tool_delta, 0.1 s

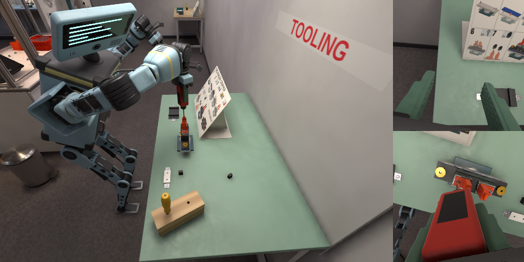R -61 459 768, 0 100 -1, 56 -1 -83, 42. L -186 403 1236, 65 76 -6, -9 0 -100, 58. Base. Camera 1590, 1 66 75, 100 -1 0

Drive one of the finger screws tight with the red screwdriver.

R500500505500500501490 L500500501 B500500500
